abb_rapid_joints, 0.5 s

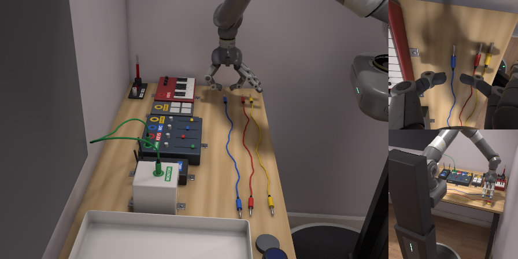R joints 3 59 -36 96 -122 -51 -57, 545 -280 862, -6 0 -100, -98 -17 5, 27, tips 0 -27 158, 30 124 157, 0 24 160, -30 124 157. Torso joints 850. Base. Camera 436 1126 1564, 13 -83 -54, -98 -18 4
MoveAbsJ [2.6,58.5,-36.3,95.8,-122.2,-51.5,-56.6], vmax, fine, tool0;
g_MoveTo 27.4;
Set_thumb [0.0,-26.6,157.6];
Set_index [30.3,124.4,157.0];
Set_middle [0.0,24.1,159.8];
Set_ring [-30.3,124.2,157.3];
Set_torso [850.1];
Set_base [0.0,0.0,0.0];

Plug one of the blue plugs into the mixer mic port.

MoveAbsJ [3.4,60.2,-35.6,95.1,-121.4,-49.7,-58.1], vmax, fine, tool0;
g_MoveTo 27.5;
Set_thumb [0.0,-27.0,157.6];
Set_index [30.3,124.0,157.5];
Set_middle [0.0,24.2,159.2];
Set_ring [-30.3,124.4,157.5];
Set_base [-0.1,0.0,0.0];
